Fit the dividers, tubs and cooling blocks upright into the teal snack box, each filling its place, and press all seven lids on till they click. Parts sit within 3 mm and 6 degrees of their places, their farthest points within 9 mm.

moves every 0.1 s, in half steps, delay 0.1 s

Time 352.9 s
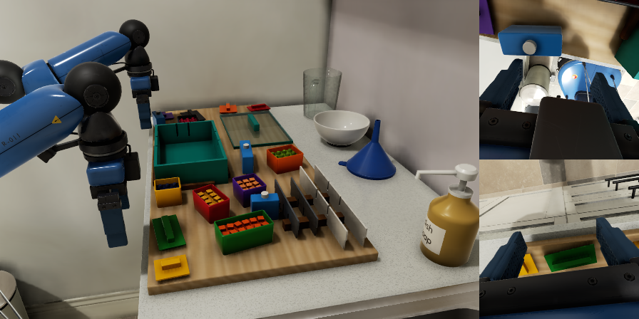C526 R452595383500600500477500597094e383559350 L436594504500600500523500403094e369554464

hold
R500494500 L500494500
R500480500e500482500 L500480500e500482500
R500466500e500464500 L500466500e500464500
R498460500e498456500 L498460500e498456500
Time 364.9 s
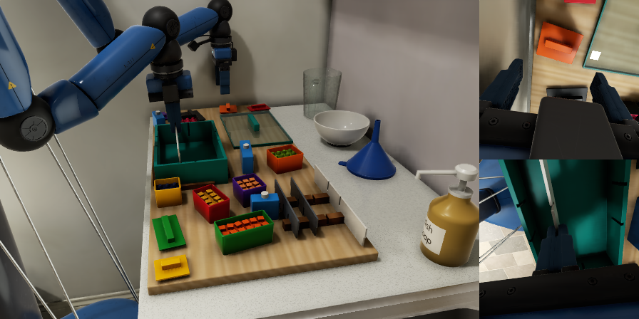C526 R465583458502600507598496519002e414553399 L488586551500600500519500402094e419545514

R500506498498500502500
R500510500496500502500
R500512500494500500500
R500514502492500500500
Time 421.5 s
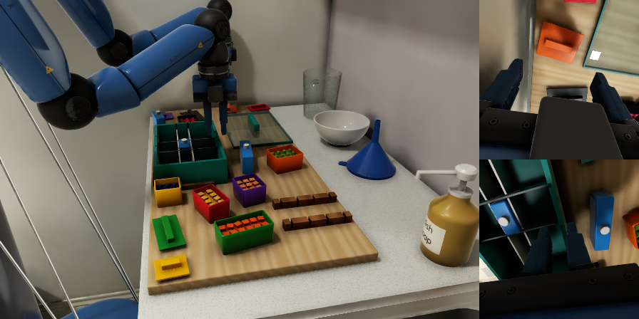C526 R492585458499600500599501511023e432548410 L488586551500600500519500402094e419545514

R556498491500504498500
R526498495500504498500
R508498498
hold
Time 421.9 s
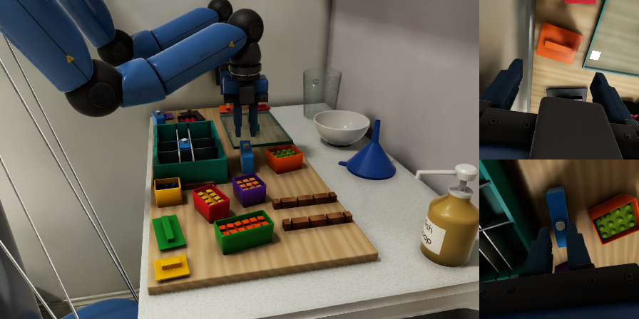C526 R505585455499600500600501507023e441544412 L488586551500600500519500402094e419545514

hold
hold
R500506500
R498512500500498500500
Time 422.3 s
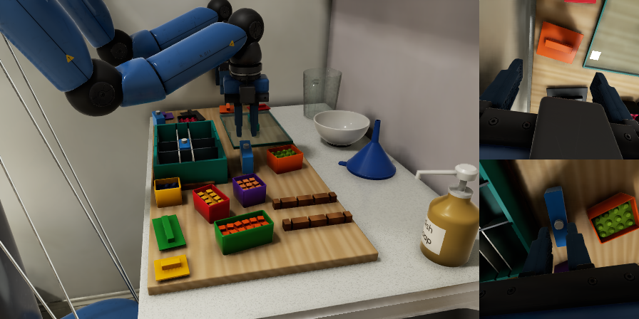C526 R506585455500600500600500507023e441544412 L488586551500600500519500402094e419545514

R498522500
R498530500
R498530500
R500524500
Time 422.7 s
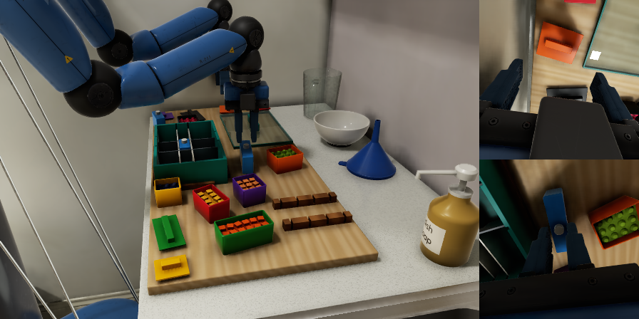C526 R506589455499600500600501508023e440544412 L488586551500600500519500402094e419545514

R500516500
R500508500
hold
R498502498500500500478
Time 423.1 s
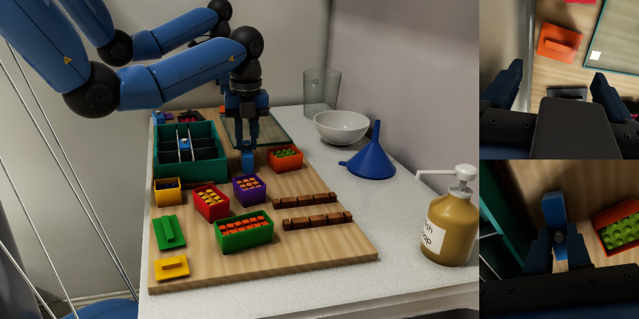C526 R506593455500600500600500507022e440544412 L488586551500600500519500402094e419545514

hold
hold
hold
R500502500
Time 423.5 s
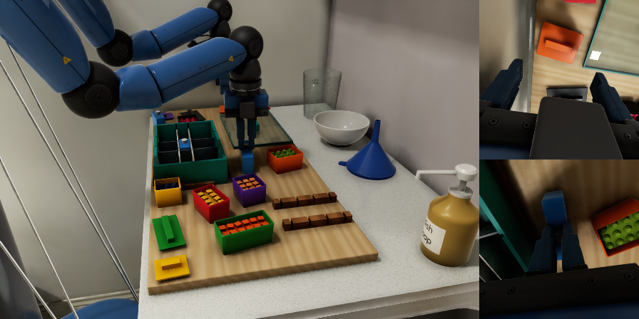C526 R506593455500600500600500508013e439544411 L488586551500600500519500402094e419545514

hold
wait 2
R500492500
R500476500
R498446498
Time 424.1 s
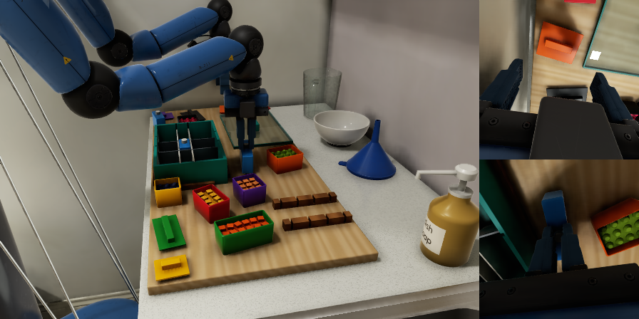C526 R505592455499600500600501508013e439544412 L488586551500600500519500402094e419545514

R490424497500500498500
R463424486505496490500
R432436474513494479500
R400462462513492481500
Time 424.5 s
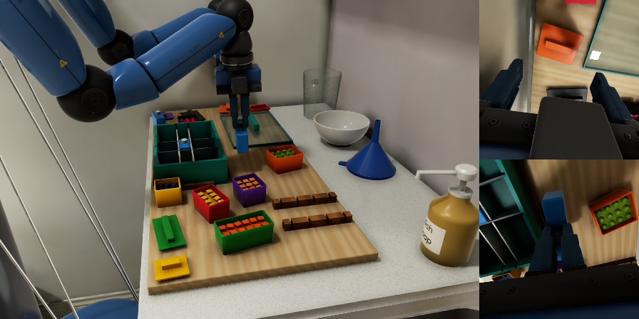C526 R500577453505600503599494509013e437546410 L488586551500600500519500402094e419545514

R381486455509490487500
R387502456506488494500
R406508465502490498500
R439506479
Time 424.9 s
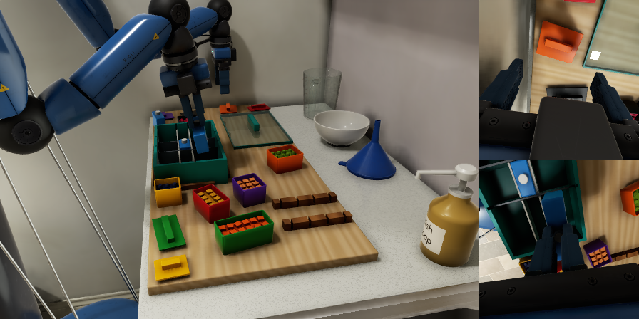C526 R477574444514598511597484516013e415553396 L487585550500600500519500402094e419545514

R469504492500496502500
R490502497
hold
hold
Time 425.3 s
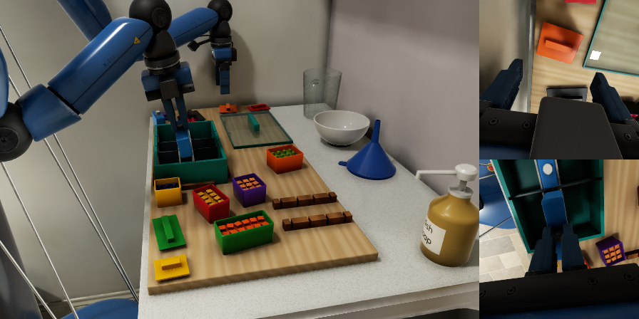C526 R471575442513599511597485518013e408554391 L488586551500600500519500402094e419545514

hold
hold
hold
R500504500498500500500
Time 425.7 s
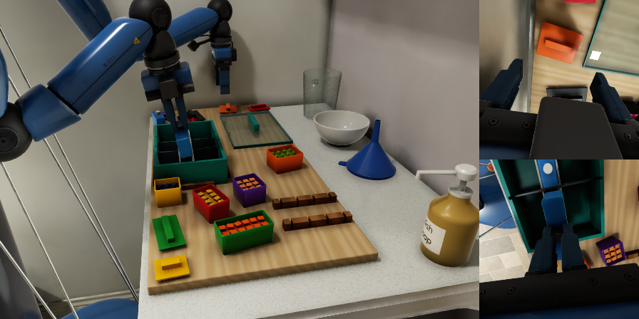C526 R471575442513599511597485518013e408554391 L488586551500600500519500402094e419545514

R500510502498500502500
R502518502496500506500
R502524502494500508500
R502528502492500508500
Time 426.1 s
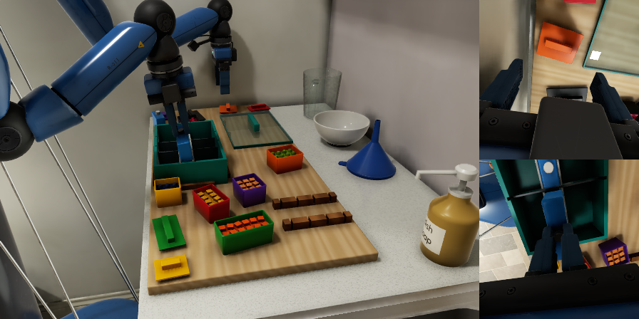C526 R471578442510599509598489519013e408554392 L488586551500600500519500402094e419545514

R504530502492500508500
R504530502492500508500
R502530502492500508500
R502530504494500508500
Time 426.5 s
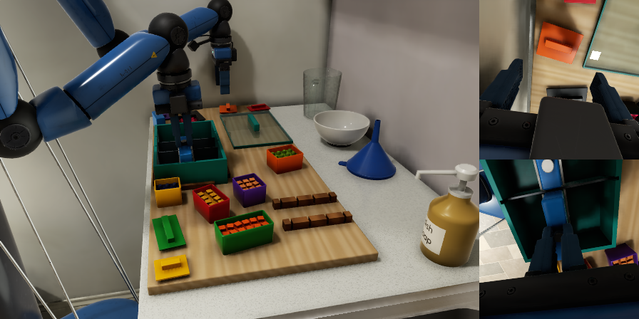C526 R472585443503600503598496519013e411554394 L488586551500600500519500402094e419545514

R502528502496500508500
R502522500496500504500
R500516500
R500508500
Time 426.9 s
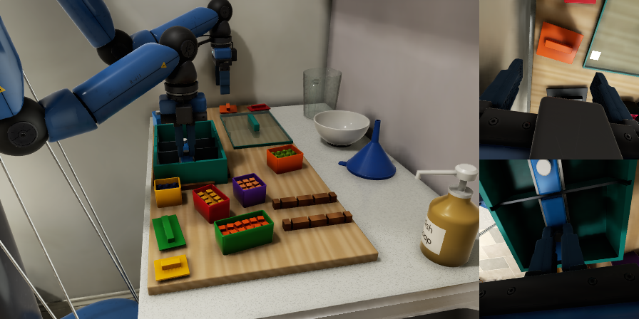C526 R472591443499600499598502519013e413554395 L488586551500600500519500402094e419545514

hold
R500500500
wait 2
R500502500500500500510
R500502500500500500507
hold
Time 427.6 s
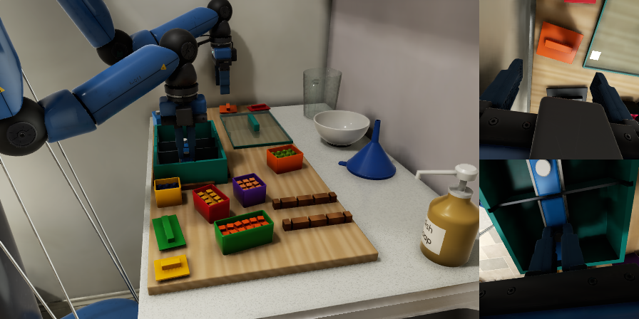C526 R472592443499600499598501519013e413554395 L488586551500600500519500402094e419545514

hold
hold
hold
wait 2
R498494500
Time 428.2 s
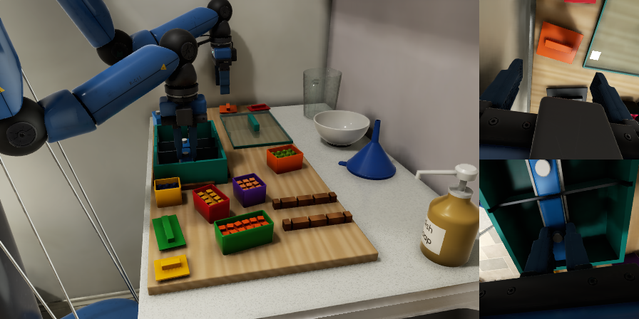C526 R472592443499600500598501519020e413554395 L488586551500600500519500402094e419545514

R498484500
R500470498504500496500
R500462492508500492510
R498472470506498492500
